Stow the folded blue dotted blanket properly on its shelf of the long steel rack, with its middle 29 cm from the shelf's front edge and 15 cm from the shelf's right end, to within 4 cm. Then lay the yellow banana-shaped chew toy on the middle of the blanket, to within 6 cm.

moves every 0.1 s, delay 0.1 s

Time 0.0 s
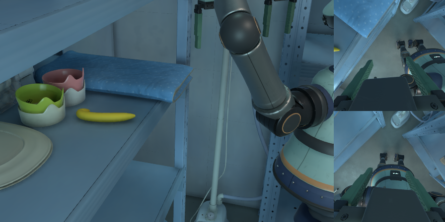C527 R589581553500600500588500548080e654549555 L533582520500600500588500548080e541556458

hold
L498503505502499501500
L496508512505498503500e490506500
L492516522508497506500e480513501
L488523532512496508500e480514500
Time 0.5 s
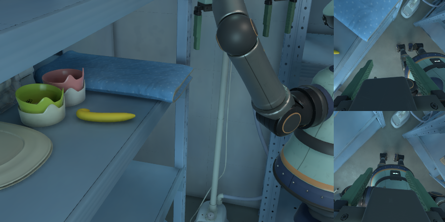C527 R589581553500600500588500548080e654549555 L532585524497600505587500550080e540557458

L486527538515495509500e486510498
L487527540516494510500e492507498
L487527539515494510500e488510502
L485527539515495510500e485511505
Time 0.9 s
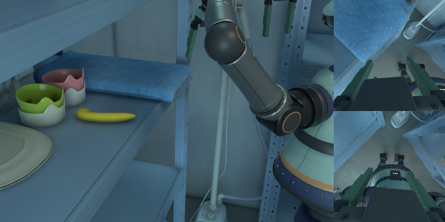C527 R589581553500600500588500548080e654550555 L525598542479594526582502558080e532563458

L487522534514496508500
L491516525511497506500
L496509514506498504500
L499503505
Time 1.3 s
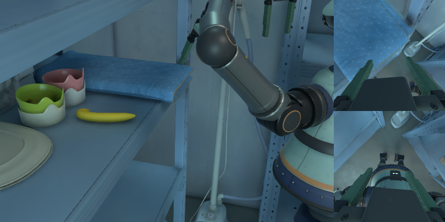C527 R589581553500600500588500548080e654549555 L521605553469587539579500562080e529564460

hold
hold
L498500500501500500500
L491501503502500501500
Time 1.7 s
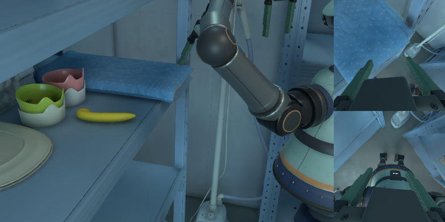C527 R589581553500600500588500548080e654549555 L521605554469586539578500562080e529565460

L481503507503500502500
L468505513505500504500
L457506517507500505500
L451508519508500506500
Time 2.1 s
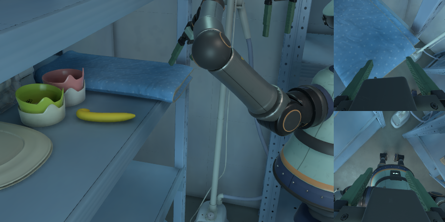C527 R589581553500600500588500548080e654549555 L510607557465583544578500562080e527567460

L450507519508499506500
L451507519508500507500
L453508518508500506500
L461513515506500505500
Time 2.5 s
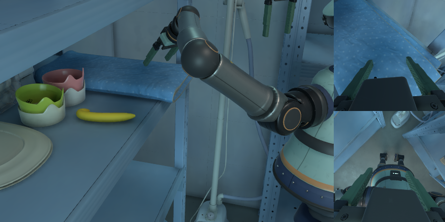C527 R589581553500600500588500548080e654549555 L489611565458574553578500562080e521573462

L471517511504500503500
L481519507
L485518504
L480512503
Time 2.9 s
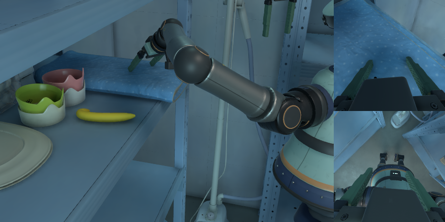C527 R589581553500600500588500548080e654549555 L477617569456570556578500562080e517577465

L472509503
L466509504
L465508503
L466508503
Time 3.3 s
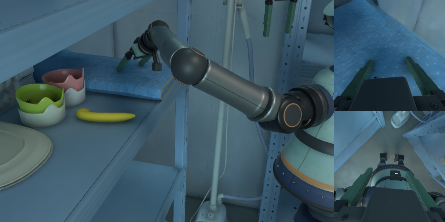C527 R590581553500600500588500548080e654549555 L466618571455569557579500562080e515579468

L467508503
L473508502
L482508501
L490508500
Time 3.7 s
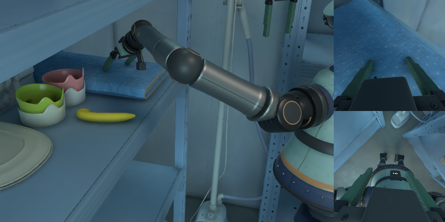C527 R590581553500600500588500548080e654549555 L454618572455569557579500562080e512581474

L495508500
hold
hold
L499501499
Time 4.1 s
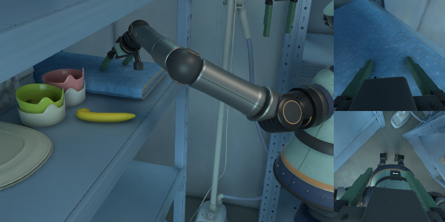C527 R590581553500600500588500548080e654549555 L453618572455569557579500562080e512581474

L501493497499499499490
L504484489499497500490
L508477477500494500490
L511482461500490500493
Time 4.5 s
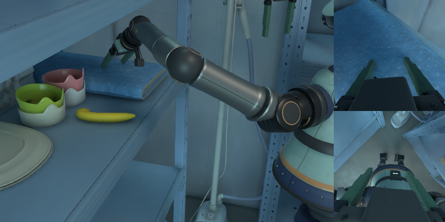C527 R589581553500600500588500548080e654549555 L454613569453569555577501564070e513580473

L511495448500487500500
L509502443500485501500
L509503444500485501500
L509502452500487500500
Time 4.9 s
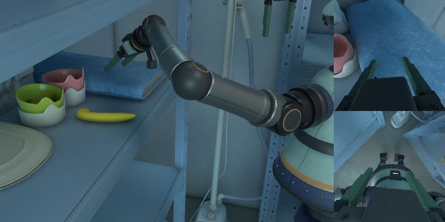C527 R589581553500600500588500548080e654549555 L459611547443568546563501578063e516584456

L507502460500490500500e497535478
L506502463500490500500e495539484
L506502466500491500500e499528487
L506502469499492501500e510505482
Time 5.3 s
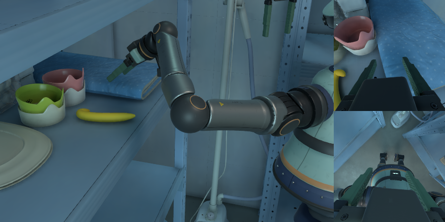C527 R589581553500600500588500548080e654549555 L462611530436567537550500587063e515599445

L506501470499492501500e517491478
L507502468500491500500
L508503460500489500500
L509503449500487500500
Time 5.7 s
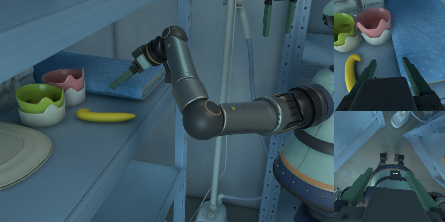C527 R589581553500600500588500548080e654549555 L465612516431566529539500592063e521598436

L511502444500486500500
L512502444500486500500
L509502456500488500500
L506502468500491500500
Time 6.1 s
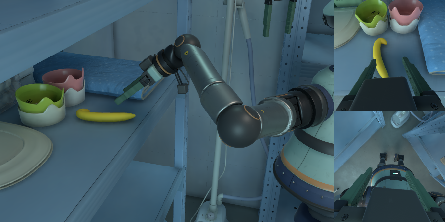C527 R589581553500600500588500548080e654549555 L470612493426565515519500598063e538595422

L503501483
hold
hold
hold
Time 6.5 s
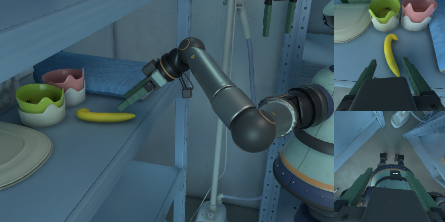C527 R589581553500600500588500548080e654549555 L471613486425565511514500599063e545595418

hold
hold
hold
L499499501
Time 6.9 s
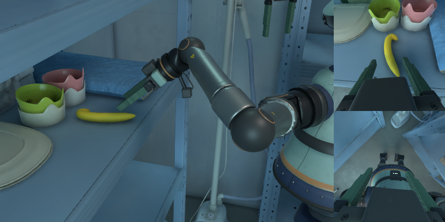C527 R589581553500600500588500548080e654549555 L471613487425565510514500599063e545595418

hold
L500500500
hold
L499500500
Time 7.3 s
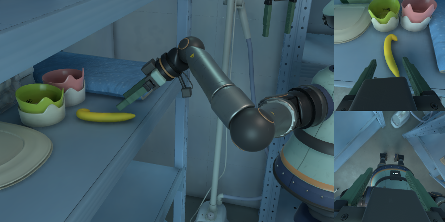C527 R589581553500600500588500548080e654549555 L471613487425565510514500599063e545595418

L493503501
L485507502500501500500
L473513503500502500500
L465517503500503500490
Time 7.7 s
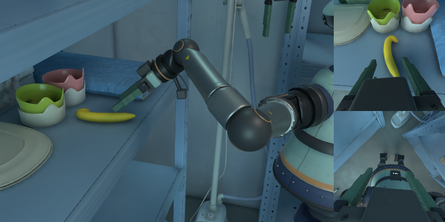C527 R589581553500600500588500548080e654549555 L465616487425565512515500599063e542595420

L470520503500503500500
L481521502
L489517502
L494512501
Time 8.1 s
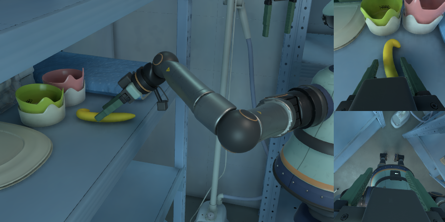C527 R589581553500600500588500548080e654549555 L455623488426566513518500598053e539597421

L498506500
L500502500
hold
L500500500500500500460
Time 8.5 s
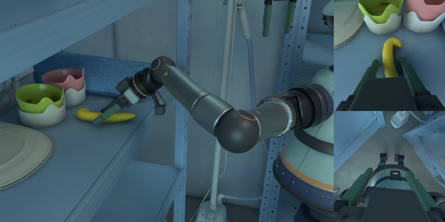C527 R589581553500600500588500548080e654549555 L454626488426565513518500598053e538597421

L500500500500500500460
L500500500500500500460
L500500500500500500461
hold
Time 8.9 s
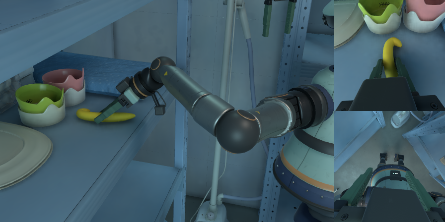C527 R589581553500600500588500548080e654549555 L454626488425565513518500598029e538597421

hold
L500500500
hold
hold
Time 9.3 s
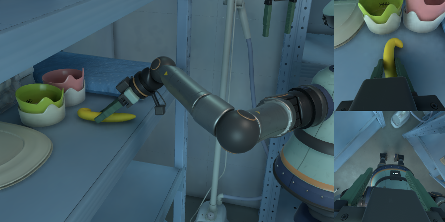C527 R589581553500600500588500548080e654549555 L454626488426565513518500598027e538597421

L501493500
L502484500
L505473506
L509466512
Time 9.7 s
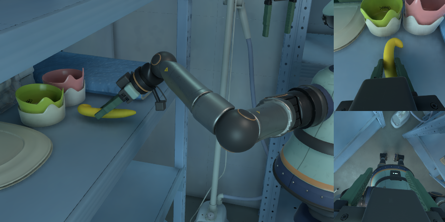C527 R589581553500600500588500548080e654549555 L455619489426565514518500598027e537597422

L509470515
L507480515
L504490509
hold
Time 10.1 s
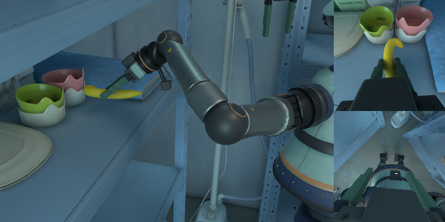C527 R589581553500600500588500548080e654549555 L458610495426566513518500598027e533595426

hold
hold
hold
L502499509
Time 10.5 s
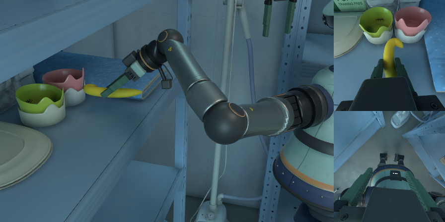C527 R589581553500600500588500548080e654549555 L459610495426565514518500598027e532595426

L504499521500501500500
L507499536500502500500
L510499546500503500500
L509500543
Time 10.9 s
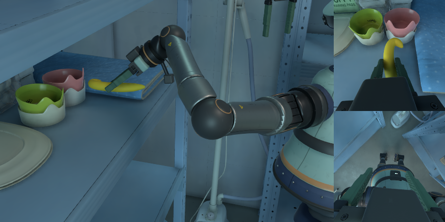C527 R589581553500600500588500548080e654549555 L461609506426566515520500598027e526596432

L507500536501502500500e481499527
L507499533e494481520
L507498538500502501500e501465522
L505499545500503500500
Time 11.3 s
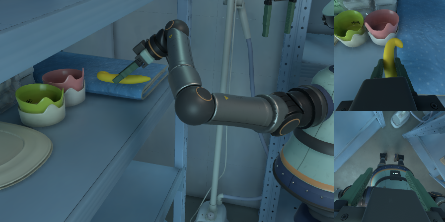C527 R589581553500600500588500548080e654549555 L464609522426566516522500598027e517594444

L499500549500503500500
L491500550501503500500
L481500548501503500500
L471500544501503500500
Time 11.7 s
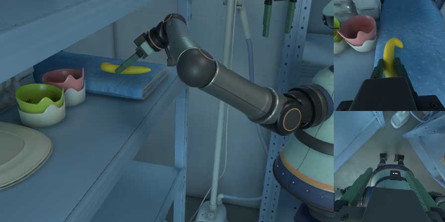C527 R589581553500600500588500548080e654549555 L462609543427566518525500597027e518577459

L464500540
L460499535500502501500
L458499533500502501500
L457499532
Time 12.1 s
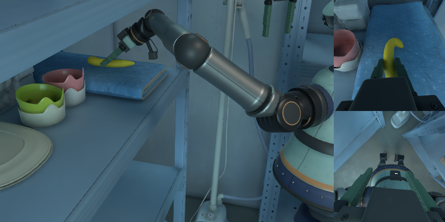C527 R589581553500600500588500548080e654549555 L446610559428566520527500596027e517573479

L462503527501501501500
L472510520
L483511511
L491508504
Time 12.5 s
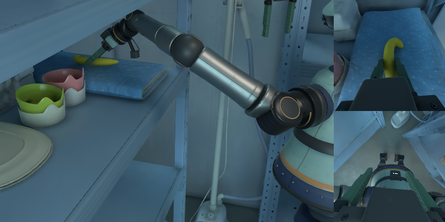C527 R589581553500600500588500548080e654549555 L432613570428566521528500596027e516578496

L496504501
hold
hold
hold
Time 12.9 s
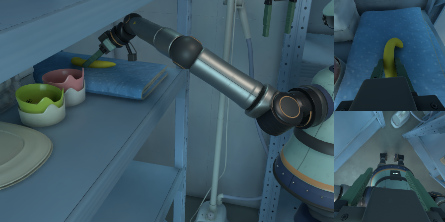C527 R589581553500600500588500548080e654549555 L431615570427565522528500596027e515580499

hold
hold
L500500499
hold
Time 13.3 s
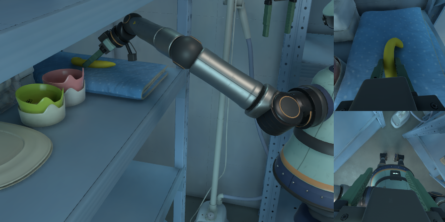C527 R589581553500600500588500548080e654549555 L431615570427565522528500596027e515580499

hold
L500500499500500500520
hold
hold
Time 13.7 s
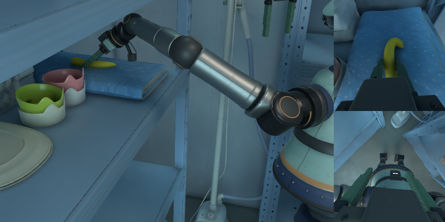C527 R589581553500600500588500548080e654549555 L431615570427565522528500596033e515580498

hold
L500501501500500500522
L502496500500500501500
L505489498501500503525
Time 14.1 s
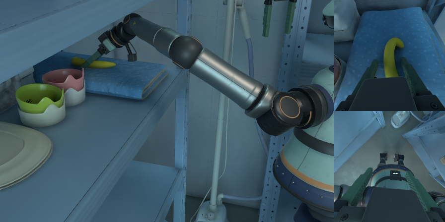C527 R589581553500600500588500548080e654549555 L431615570427565522528500596060e515580498

L512480496502500506500
L520473493502500508500e503487476
L531477489502500507500e502489469
L543489485
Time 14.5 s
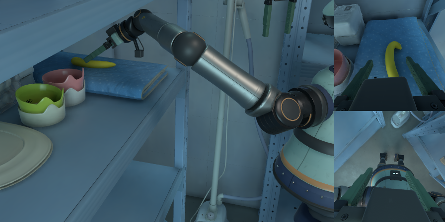C527 R589581553500600500588500548080e654549555 L438606568421557523528500596080e516576491

L550498482500500501500
L553502481
L554503480
L552504480
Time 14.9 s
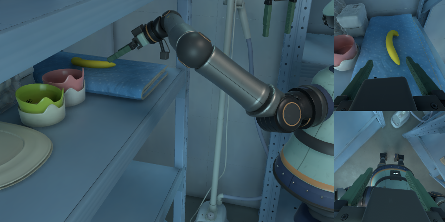C527 R589581553500600500588500548080e654549555 L462605560420555524529500596080e519571474

L545503483
L534503488
L520503493
hold
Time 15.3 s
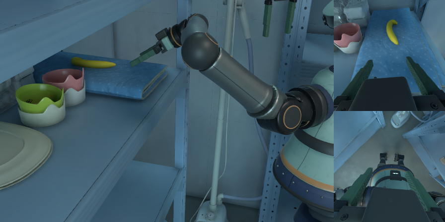C527 R589581553500600500588500548080e654549555 L477606554420556524529500596080e521570468

L501500499
L500500500
hold
hold
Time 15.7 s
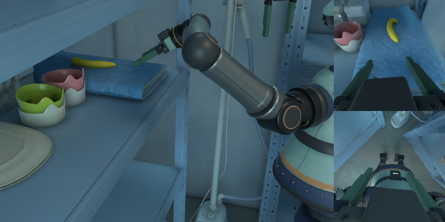C527 R589581553500600500588500548080e654549555 L478606554421556524528500596080e521570468

hold
L500501501
hold
hold
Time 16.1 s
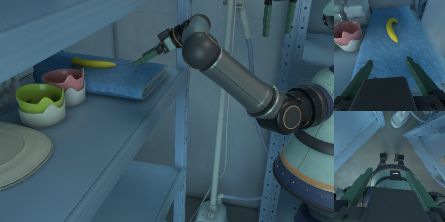C527 R589581553500600500588500548080e654549555 L478606554421556524528500596080e521570468

hold
hold
hold
hold
